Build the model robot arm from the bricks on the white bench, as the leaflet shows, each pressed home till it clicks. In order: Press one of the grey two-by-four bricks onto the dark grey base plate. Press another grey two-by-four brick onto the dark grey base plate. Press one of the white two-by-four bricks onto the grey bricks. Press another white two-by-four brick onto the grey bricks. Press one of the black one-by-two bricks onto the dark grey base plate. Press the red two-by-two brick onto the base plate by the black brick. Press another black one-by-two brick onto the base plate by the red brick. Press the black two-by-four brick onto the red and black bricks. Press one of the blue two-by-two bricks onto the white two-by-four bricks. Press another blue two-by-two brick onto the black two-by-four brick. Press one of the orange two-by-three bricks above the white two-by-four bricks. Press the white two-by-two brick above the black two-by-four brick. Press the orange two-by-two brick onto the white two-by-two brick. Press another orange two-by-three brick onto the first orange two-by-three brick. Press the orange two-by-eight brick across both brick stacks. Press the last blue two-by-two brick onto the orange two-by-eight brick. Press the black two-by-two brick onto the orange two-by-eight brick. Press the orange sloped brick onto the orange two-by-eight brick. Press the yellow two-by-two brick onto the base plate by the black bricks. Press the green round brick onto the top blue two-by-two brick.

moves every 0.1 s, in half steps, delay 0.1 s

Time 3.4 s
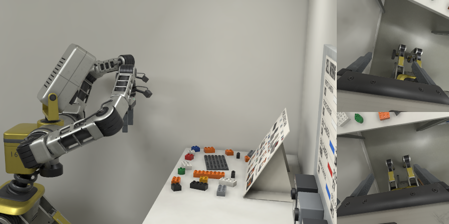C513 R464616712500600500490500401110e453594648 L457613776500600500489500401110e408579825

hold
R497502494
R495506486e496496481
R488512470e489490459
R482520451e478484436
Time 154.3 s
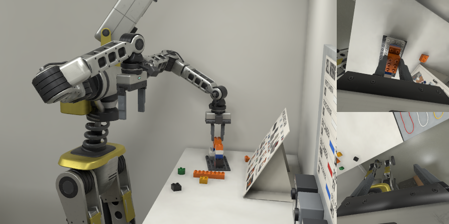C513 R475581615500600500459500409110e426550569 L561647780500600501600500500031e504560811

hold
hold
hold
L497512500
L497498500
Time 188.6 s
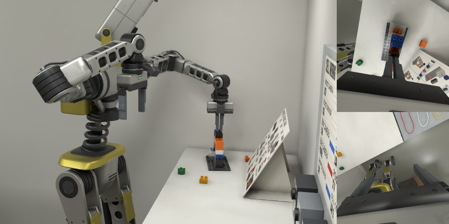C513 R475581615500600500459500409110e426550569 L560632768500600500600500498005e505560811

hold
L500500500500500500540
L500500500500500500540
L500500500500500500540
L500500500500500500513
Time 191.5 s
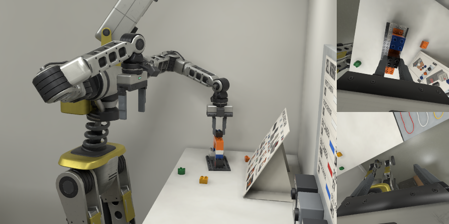C513 R476581615500600500459500409110e426550569 L561636768500600499600500499031e505561811

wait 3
L500502500
L500504500
L500504500
L500506500
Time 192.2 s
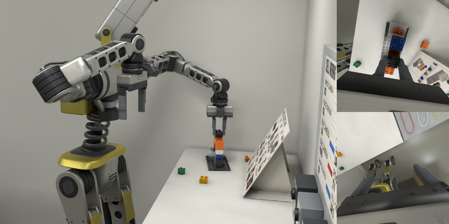C513 R475581615500600500459500409110e426550569 L561637768500600499600500499031e505561810

L500510500
L500516500500502500500
L500520500
L500524500
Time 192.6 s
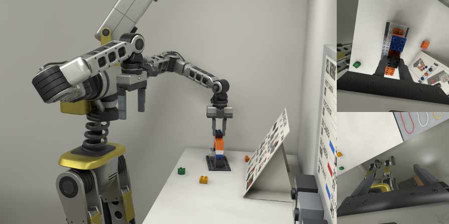C513 R475581615500600500459500409110e426550569 L560638768500600499600500498031e505562810

L499522501
hold
hold
L500512500
L500502500500500500500
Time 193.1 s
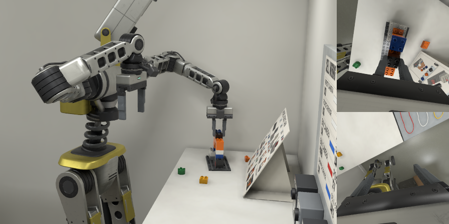C513 R475582615500600500459500409110e426550569 L561638768500600499600499498031e505562810

L500500500
L500500500500500500519
hold
hold
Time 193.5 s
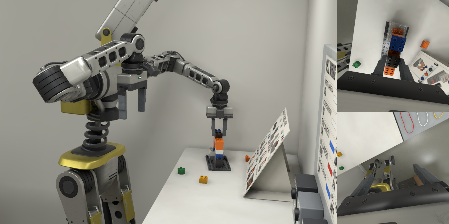C513 R475581615500600500459500409110e426550569 L561638768501600499600499498050e505561810

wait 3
L500490500
L503476500
L510458502
L520450506
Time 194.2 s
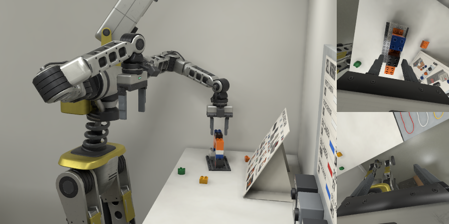C513 R475581615500600500459500409110e426550569 L561635768500600499600500498050e505560811

L538460511
L556482516
L574514521
L584542526
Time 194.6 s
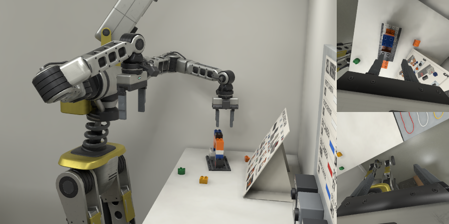C513 R475581615500600500459500409110e426550569 L570628771501600499600499498050e510567808

L592558526e557564455
L595566529503498500500e562562443
L583574524e557558438
L562582519e547548442
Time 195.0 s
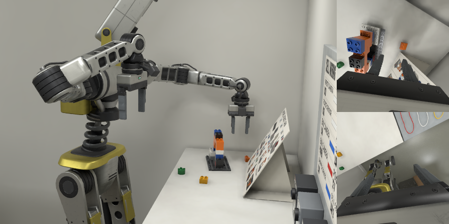C513 R475581615500600500459500409110e426550569 L590641777499600499600501499050e522580796

L539580513
L521572508
L507560504
L501546501
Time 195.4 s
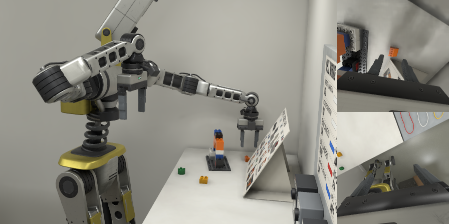C513 R475581615500600500459500409110e426550569 L597657779499600499600501499050e527587789

L500530500
L501518499
L501508501
hold
